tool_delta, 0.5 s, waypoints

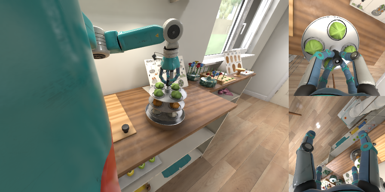R 328 -79 15, 0 100 0, -50 0 87, 126, tips 0 -73 123, 72 0 123, 0 72 123, -72 0 123. L 124 193 451, 12 98 16, -3 -15 99, 20, tips 0 17 123, 17 0 123, 0 -16 124, -15 0 123. Base. Head 60 32. Camera 426, 0 53 85, 100 0 0

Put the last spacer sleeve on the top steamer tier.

R500500500 L502497518500500500485t500494497i490499495m502510495r505499498 B500500500 E499500
